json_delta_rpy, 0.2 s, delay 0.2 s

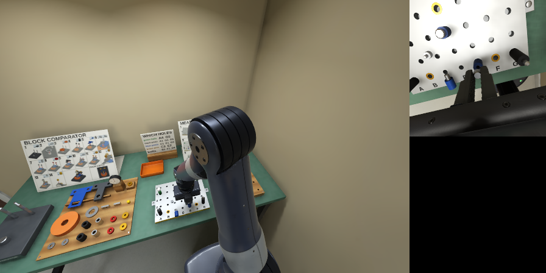R 367 123 46, 0 0 -100, 1 -100 0, 13. Base. Camera 25 132 706, 76 -20 -61, -25 -97 0

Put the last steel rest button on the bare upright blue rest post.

{"arm": {"position": {"x": -0.2, "y": -0.9, "z": -1.5}, "grip": 0.00}}
